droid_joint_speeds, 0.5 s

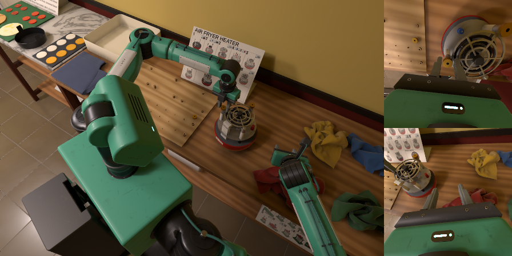R joints 69 69 -68 132 54 -51 39, 567 -216 1101, 69 42 -59, 52 -85 0, 52. L joints 97 32 -96 100 95 -86 80, 586 111 1047, 1 0 -100, 22 -97 1, 31. Torso joints 676. Base. Camera -10 -323 1887, 40 43 -81, 74 -67 1

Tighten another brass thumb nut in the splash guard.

[0.00, 0.00, 0.00, 0.00, 0.00, 0.00, 0.00, 0.53, 0.04, -0.02, -0.06, -0.01, 0.03, 0.02, 2.08, 0.72, 0.001, 0.000, 0.000, 0.000]
